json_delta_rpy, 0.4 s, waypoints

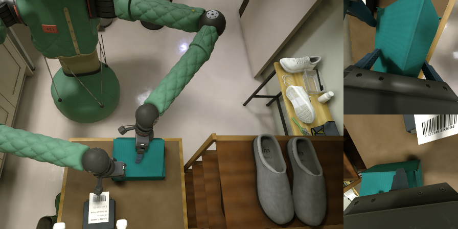R 904 161 123, 16 32 -94, -20 -92 -35, 0. L 810 254 143, 30 -21 -93, -92 21 -34, 110. Base. Camera 1095 181 1133, -38 23 -90, 25 96 14

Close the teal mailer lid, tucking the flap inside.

{"right": {"position": {"x": -3.3, "y": 1.9, "z": -7.2}, "rotation": {"roll": -0.6, "pitch": 0.1, "yaw": 0.0}}, "left": {"position": {"x": 5.4, "y": -1.7, "z": -9.5}, "rotation": {"roll": 2.8, "pitch": 12.9, "yaw": 0.4}}}
